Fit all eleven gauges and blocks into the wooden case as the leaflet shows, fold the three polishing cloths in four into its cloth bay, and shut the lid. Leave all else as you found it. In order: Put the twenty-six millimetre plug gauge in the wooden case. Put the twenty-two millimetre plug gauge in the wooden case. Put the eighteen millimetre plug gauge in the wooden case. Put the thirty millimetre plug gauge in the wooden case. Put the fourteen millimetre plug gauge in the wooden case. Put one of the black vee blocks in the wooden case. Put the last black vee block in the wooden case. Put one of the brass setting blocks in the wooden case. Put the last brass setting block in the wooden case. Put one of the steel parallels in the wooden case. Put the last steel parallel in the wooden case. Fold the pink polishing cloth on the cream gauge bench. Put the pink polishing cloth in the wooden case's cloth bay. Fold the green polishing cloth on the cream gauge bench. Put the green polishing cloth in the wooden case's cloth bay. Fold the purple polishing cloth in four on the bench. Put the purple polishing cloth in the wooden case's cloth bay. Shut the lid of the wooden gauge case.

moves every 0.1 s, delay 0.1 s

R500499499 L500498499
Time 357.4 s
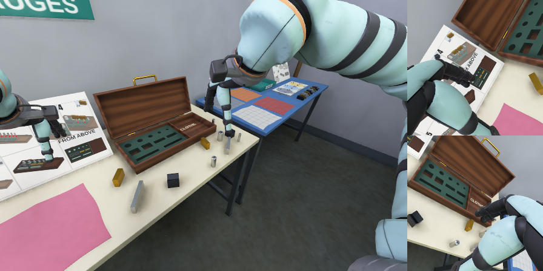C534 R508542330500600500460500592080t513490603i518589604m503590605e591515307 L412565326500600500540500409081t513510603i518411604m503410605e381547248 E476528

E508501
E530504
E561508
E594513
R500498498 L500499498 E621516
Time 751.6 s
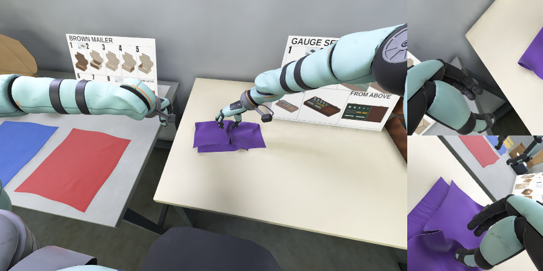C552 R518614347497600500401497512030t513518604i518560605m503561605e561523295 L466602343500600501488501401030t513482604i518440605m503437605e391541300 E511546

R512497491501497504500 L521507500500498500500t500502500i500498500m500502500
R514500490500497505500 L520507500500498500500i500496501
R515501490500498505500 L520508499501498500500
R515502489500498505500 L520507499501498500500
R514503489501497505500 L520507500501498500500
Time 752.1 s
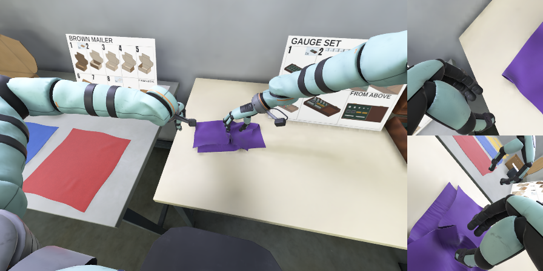C552 R524613343489599501401489508030t513518604i518560605m503561605e570522293 L477607344499600502492502400030t513482604i518439605m503439605e401547308 E511546

R512505490501497505500 L520507500501498500500
R510508492500498505500 L520507499501498500500
R507511494500498505500 L519508499501498500500e522507509
R504514495500498504500 L518509500500498500500
R502513497 L516511500
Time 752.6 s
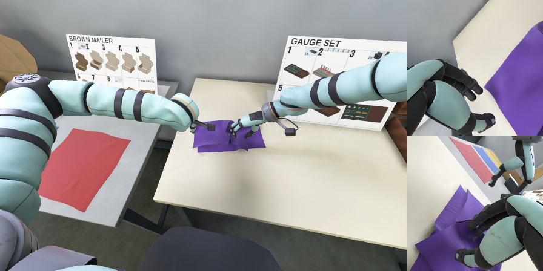C552 R529619339480598501402480504030t513518604i518560605m503561605e579528292 L487612345499600503496503400030t513482604i518439605m503439605e412552314 E511546

R500510498 L513514499
R499507499 L509516499
R499504499 L507517499
R500501499 L504516499
L502513498
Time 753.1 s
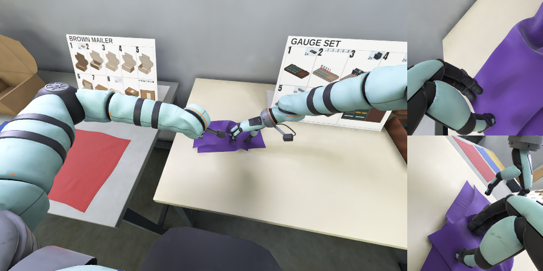C552 R529624339479598501402479503030t513518604i518560605m503561605e580533293 L493621345499600503496503400030t513482604i518439605m503439605e420558316 E511546

L500509499
L500506499
hold
hold
Lt500500501
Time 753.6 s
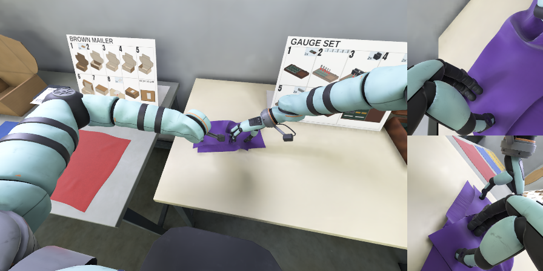C552 R530624339479598501402479503030t513518604i518560605m503561605e580533294 L493625345499600503496503400030t512482604i518439605m503439605e420561316 E511546

R499499499
hold
R500500499 L499502499501499500500
hold
R500501499
Rt500499501 Lt501501500
R501501500t500498501
R502501500
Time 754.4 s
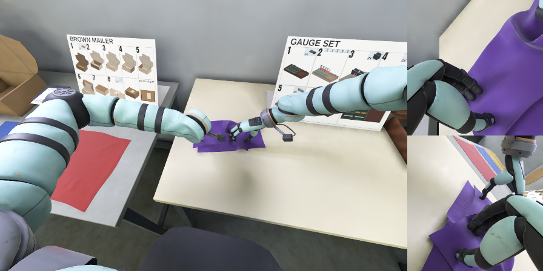C552 R529624339479598501402479503029t513519604i518560605m503561605e580534294 L493625345499600503497503400029t512481605i518439605m503439605e420562316 E511546

R504501499
R506501499t499496500
R508501500 Lt501501501
R508501500t499494500
R508501500
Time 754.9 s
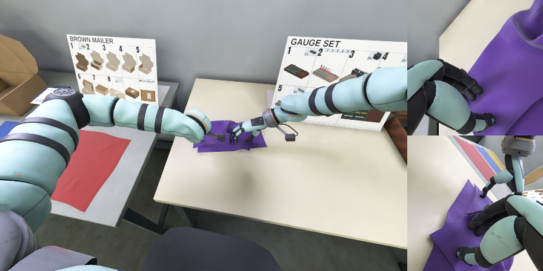C552 R532624339479598501402479503027t513521604i518560605m503561605e581534294 L493625345499600503497503400030t513482604i518439605m503439605e421562316 E511546

R509501500t500494501
R509501500t500494501 Lt501502500
R509501499t500493501
R509501499t500492501
R509501500
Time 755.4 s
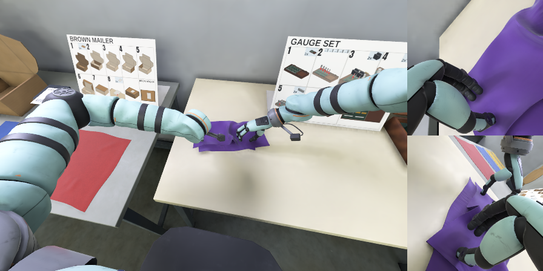C552 R536624339479598501402479503028t513520604i518560605m503561605e583534293 L493625345499600503497503400030t513482605i518439605m503439605e421562316 E511546

R509501500t500491501
R509501499 Lt500502501
R509501499t499491501
R509501499t499491501
R508501500t499490501
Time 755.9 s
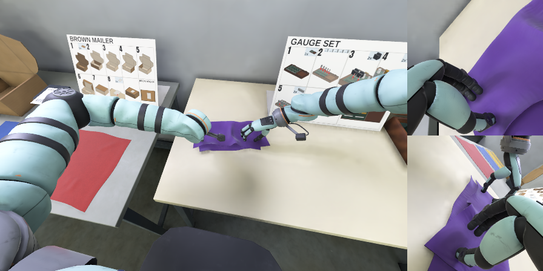C552 R540624340479598501402479503028t513520604i518560605m503561605e585534292 L493625345499600503497503400030t513482605i518439605m503439605e421562316 E511546

R507502500
R505502499 Lt499502500
R504502499
Rt500490501
Rt500489501
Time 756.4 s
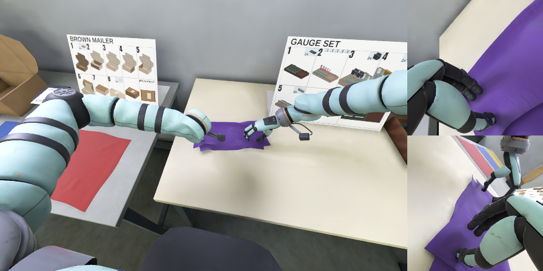C552 R542624340479598501402479503029t512519604i518560605m503561605e586535292 L493625345500600503497503400029t513482605i518439605m503439605e421562316 E511546

Lt499503500
hold
Rt500488501 L500501499
L500495499t498503501
L499488499
R502502499t500488501 L498480499t499500500
R502501499 L496475499500501499500t500498500
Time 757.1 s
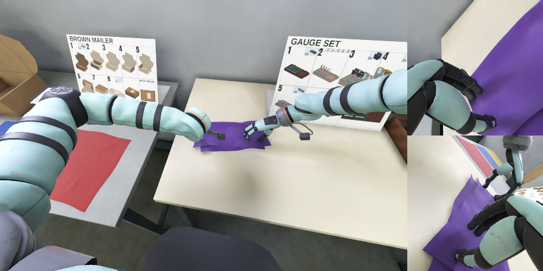C552 R542624340479598501402479503030t513518604i518560605m503561605e586534291 L493622345499600503497503400033t512485605i518439605m503439605e420560316 E511546

R502499499 L488476499500502499500t501498499e485481498
R501496499 L480478498500503500500t501501500i500497500m500497500e478481494
R500492499t500495500 L474481497499504501500t501507500i500492500m500492500
R499489499t500499500 L471482496499504500500t500512500i500487500m500487500
R496489500499500499500t500507500 L470483496499503500500
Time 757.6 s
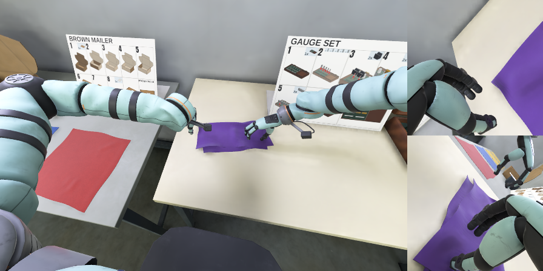C552 R542622339479598501402479503040t513508605i518560605m503561605e586533291 L483610344500600503492503400039t513486605i518435606m503435605e410551313 E511546

R492490502499499497500t500500499i500509500m500508500 L470483496499503501500m500494500
R489493504500498495500t500494499i500514500m500514500 L470483497499504501500
R487496506500498495500t500491499i500514500m500514500 L471484497499504500500
R485497506500499495500 L475486497499503500500
R485498505500499495500 L480488497499502500500
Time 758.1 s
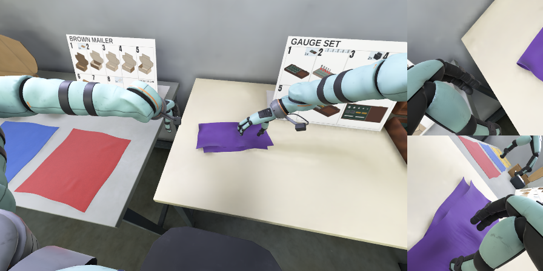C552 R537618342486599499401486501056t513505604i518574606m503574605e580529292 L467602342500600501485501401056t512495605i518426605m503427605e393543303 E511546

R486498504500499497500m500501500 L485490498499502500500
R486499504501499498500 L490493498
R486500504
R486500504500500499500 L500498499
R486500503500500498500
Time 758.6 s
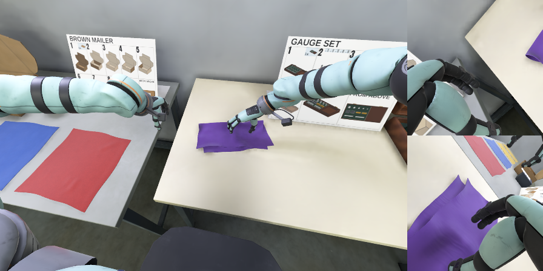C552 R529618345491600500400491500060t513503604i518576606m503576605e572529295 L461599342500600500483500402056t512495605i518426605m503427605e387539296 E511546

R486500503500499498500
R487501503
R490503502500500499500
R494505500
R498507499501500500500
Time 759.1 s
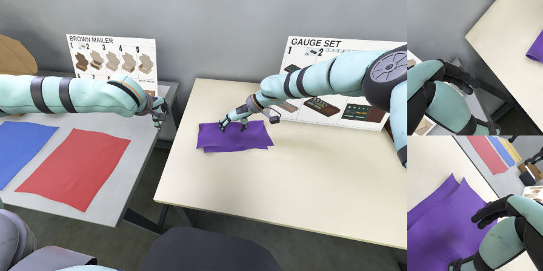C552 R522620347495600499400495499060t513503604i518576606m503576605e565532296 L461599342500600500483500402056t512495605i518426605m503427605e387539296 E511546

R501506499
R501503499
R501501499
hold
hold
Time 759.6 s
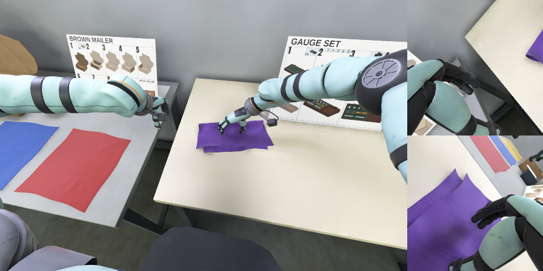C552 R522623348494600500400494499060t513503604i518576606m503576605e565534297 L461599342500600500483500402056t512495605i518426605m503427605e387539296 E511546

hold
R503500497500500499500
R506501496500500497500
R505502497
R502503498
R500504498
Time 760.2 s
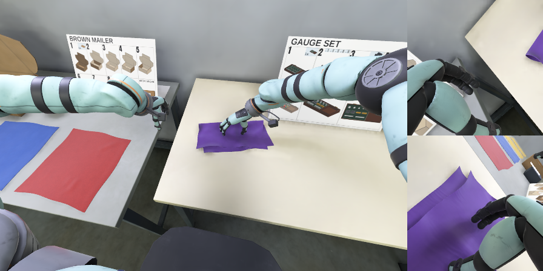C552 R524624347497600500400497499060t513503604i518576606m503576605e564534297 L461599342500600500483500402056t512495605i518426605m503427605e387539296 E511546

R500504498
hold
Rt500503501i500498500m500498500
R501502499t501507501
Rt501514500i500493500m500496499
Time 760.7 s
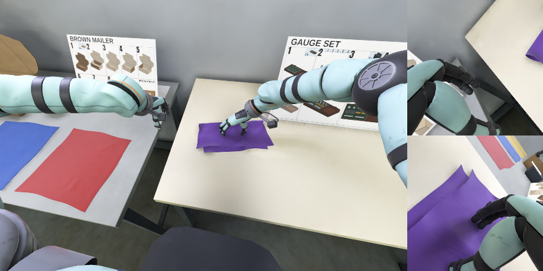C552 R524625347498600500400498499060t512502604i518575606m503575605e564535297 L461599342500600500483500402056t512495605i518426605m503427605e387539297 E511546

Rt501524498i500487500m500493499
Rt502535493i499480498m500489498
R500502498500499502500t503533492i499481497m500488499
Rt502520494m500490499
Rt500502500i500497499m500496500
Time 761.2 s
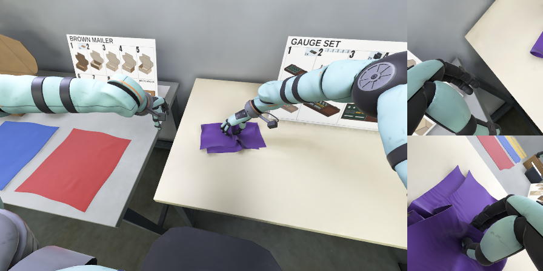C552 R524625347497600500400497498011t514535599i517556604m503563604e564535297 L461599342500600500483500402056t512495605i518426605m503427605e387539296 E511546

Rt499488504i501503501m500500501
Rt498478506i501510502m500505502
Rt499482504i501507502m500501502
R501501499500500501500t499485502i501509501m500503501
R501502499t500487501i500506500
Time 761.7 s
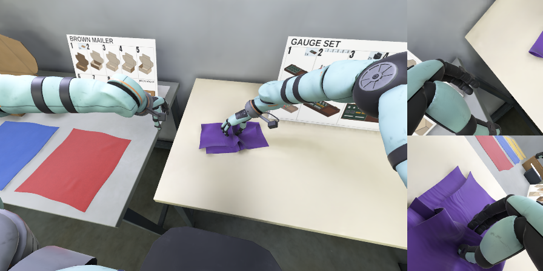C552 R524625347496600500400496498027t513523603i518561605m503563605e565536297 L461599342500600500483500402056t512495605i518426605m503427605e387539297 E511546

Rt499487501i500502500m500502500
Rt499488501m500501500
Rt499489501i500498500
Rt500490501
hold
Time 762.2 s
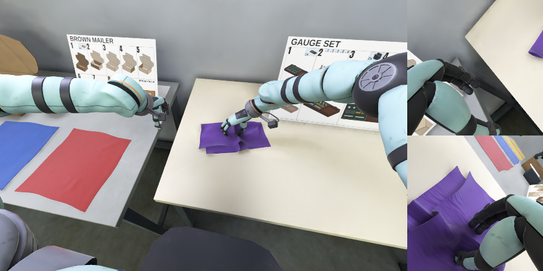C552 R524625347496600500400496498038t512514604i518564605m503564605e565536297 L461599342500600500483500402056t512495605i518426605m503427605e387539297 E511546

hold
Rt500494501
Rt500501501i500498500m500498500
R502503498500501501500t501504500i500497500
R502503498500501502500t501500500i500499500m500499500
Rt501505500i500497500m500497500
Rt501505500i500496500m500495500
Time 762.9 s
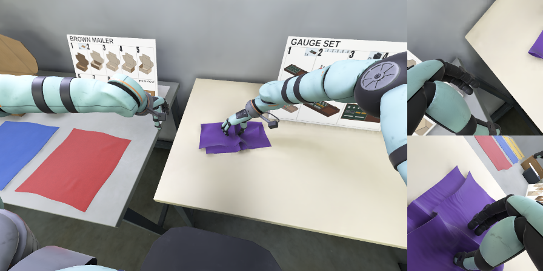C552 R524625347495600500400495499036t512514604i518562605m503563605e565535297 L461599342500600500483500402056t512495605i518426605m503427605e387539297 E511546

R501503499500500502500
Rt501505500i500496500m500495500
R500503498t500505500i500497500
R500503498499500502500t500505500i500496500m500496500
R500503499499500503500t501505500
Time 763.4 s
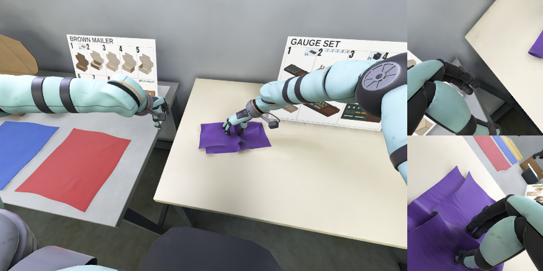C552 R524625347495600500400495499027t512516605i518556605m503556605e566536297 L461599342500600500483500402056t512495605i518426605m503427605e387539297 E511546

R500503499500500503500t501506500i500496500m500496500
hold
R500503498500500503500t500508500i500496500m500496500
Rt500505500
Rt500505500i500496500m500496500
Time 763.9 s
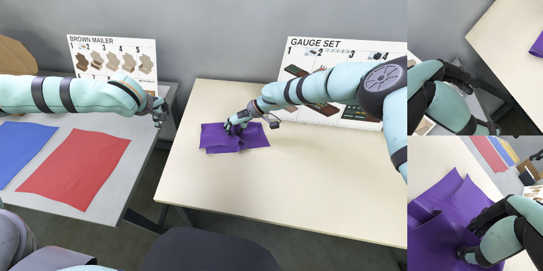C552 R524625348491600500400491499016t512523604i518551605m503551605e567537297 L461599342500600500483500402056t512495605i518426605m503427605e387539297 E511546

R500503498500500502500t501504500
Rt501504500
Rt501504500
Rt500504500
Rt501510497i499492497m500495498
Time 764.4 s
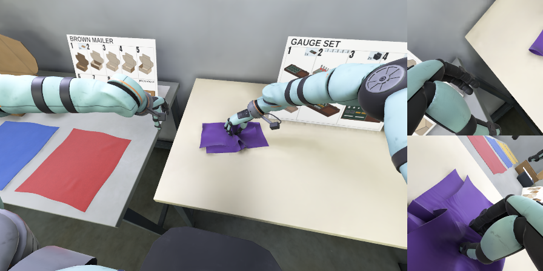C552 R524625348490600500401490499008t512528604i518549606m503549606e568537297 L461599342500600500483500402056t512495605i518426605m503427605e387539297 E511546

Rt502520492i499485494m500492496
Rt503520491i499484493m500491496
Rt503523489i499484492m501491496
Rt504527486i499482491m501490495
Ri498482490m501490495
R500502498t503527485i498481490m500489495
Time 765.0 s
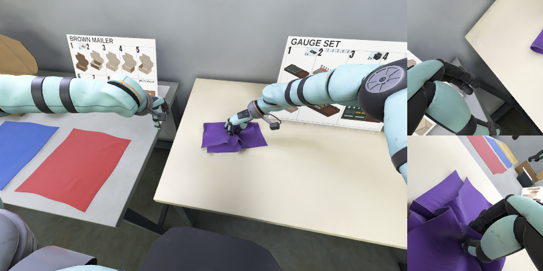C552 R524625347490599500401490499000t513532603i517544604m504546604e568537297 L461599342500600500483500402056t512495605i518426605m503427605e387539297 E511546

hold
Rt504528485
Rm502489495
Ri498480490
hold
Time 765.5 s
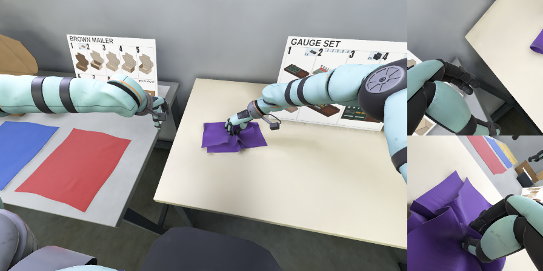C552 R524625347490599500401490499000t514532603i518544604m503545604e568537297 L461599342500600500483500402056t512495605i518426605m503427605e387539297 E511546

Rm500489495
Rt503529485
Ri498480489
Rm502489495
Rt504530484
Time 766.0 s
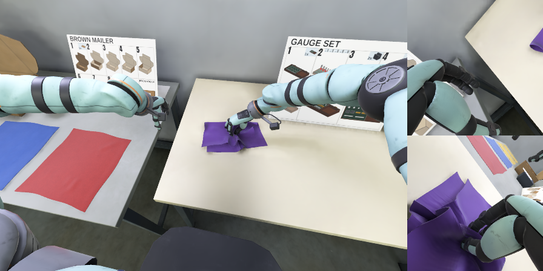C552 R524625347490599500401490499000t513532603i518543605m501544604e568537297 L461599342500600500483500402056t512495605i518426605m503427605e387539297 E511546

Ri498479489
hold
R501501499
R501498499
R501494499499500499500t504531484i498479489
R501490499
R500487498500500499500
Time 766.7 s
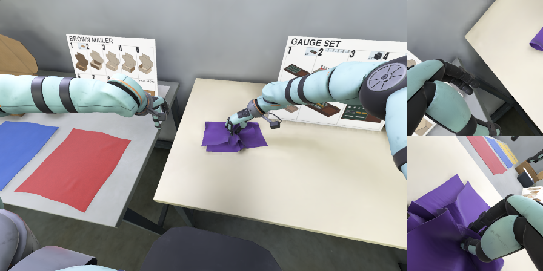C552 R524623347491600499400491499000t513532604i518543605m501543605e568536297 L461599342500600500483500402056t512495605i518426605m503427605e387539296 E511546

R500485497t504532483i498478488m503489494
R501485498500500499500
R501488499500500498500
R500491499
R500493499
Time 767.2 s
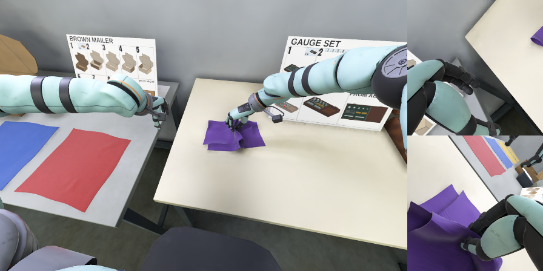C552 R524617347493600500400493499000t514532604i518543605m504543605e567530296 L461599342500600500483500402056t512495605i518426605m503427605e387539296 E511546

R501495499i498477488
R501497498
hold
hold
R500498499
R500495499
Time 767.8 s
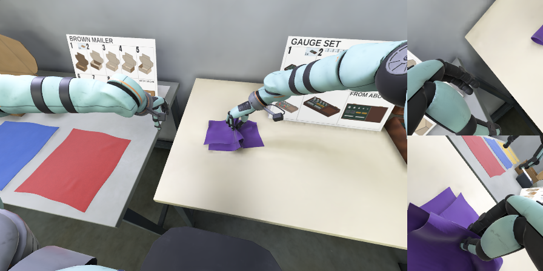C552 R524616347493600499400493499000t514531604i517543606m504543605e567529296 L461599342500600500483500402056t512495605i518426605m503427605e387539296 E511546

R501490498
R501485498500499499500
R501482498
R500480498500500499500
R500478498
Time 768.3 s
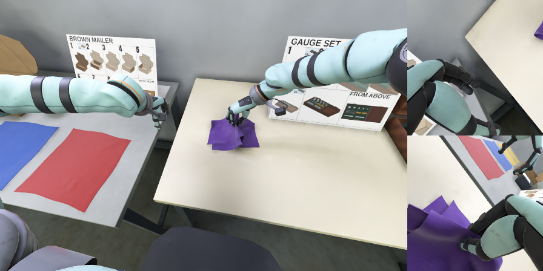C552 R524609347494600499400494498000t514531604i517543606m504543605e567524295 L461599342500600500483500402056t512495605i518426605m503427605e387539296 E511546

R501477498500500499500
R501477498500500498500
R501477498
R500477498500500499500e495487495
R500477498e493487495
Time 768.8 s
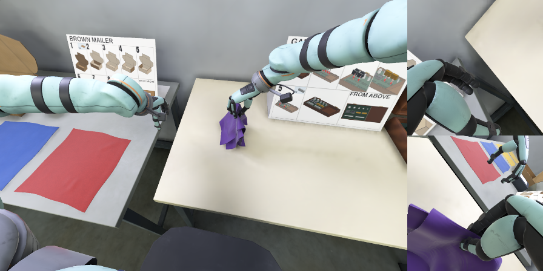C552 R524598347497600500400497498000t514531604i517543606m504543605e566516292 L461599342500600500483500402056t512495605i518426605m503427605e387539296 E511546

R500477498500500499500e495489496
R501477498
R501478498500500499500
R501480498
R500484498500500499500
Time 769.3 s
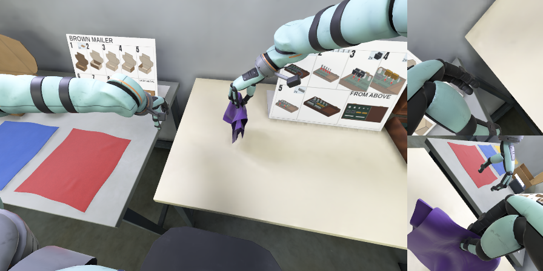C552 R524586346499600500400499498000t514531604i517543606m504543605e564508288 L461598342500600500483500402056t512495605i518426605m503427605e387539296 E511546

R500488498
R500491498
R501495499
hold
hold
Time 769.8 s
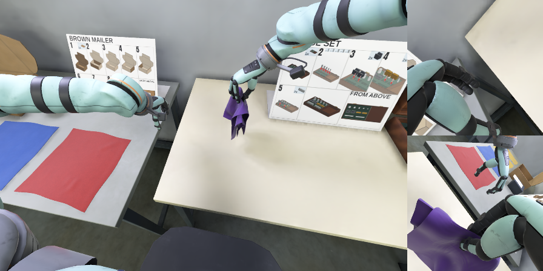C552 R524581346500600500400500498000t514531604i517543606m504543605e564505287 L461599342500600500483500402056t512495605i518426605m503427605e387539296 E511546

hold
hold
hold
hold
hold
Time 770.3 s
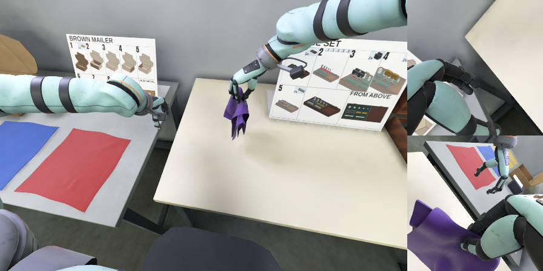C552 R523581346500600500400500498000t514531604i517543606m504543605e564505287 L461599342500600500483500402056t512495605i518426605m503427605e387539296 E511546

hold
hold
hold
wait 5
R503498496501502500500
R505498494501505501500
